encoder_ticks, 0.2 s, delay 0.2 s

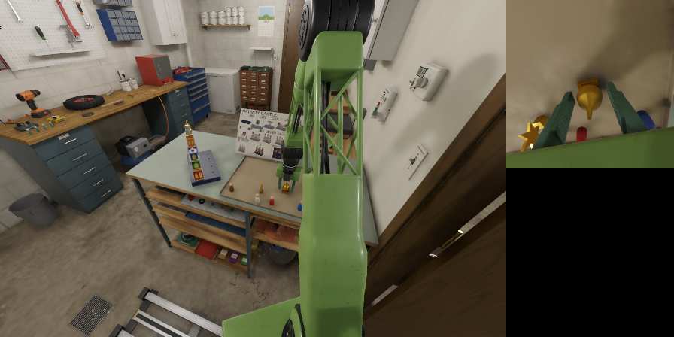R joints 16 33 129 0 18 18, 642 -163 25, 0 0 -100, -56 -83 0, 55. Torso joints 637. Base. Head -14 38. Camera 24 173 691, 77 -20 -61, -25 -97 0
2227,2425,3511,2053,2255,2256,55,637,0,0,2048,1885,2479

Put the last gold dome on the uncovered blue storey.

2227,2426,3512,2052,2253,2255,15,637,0,0,2048,1884,2478
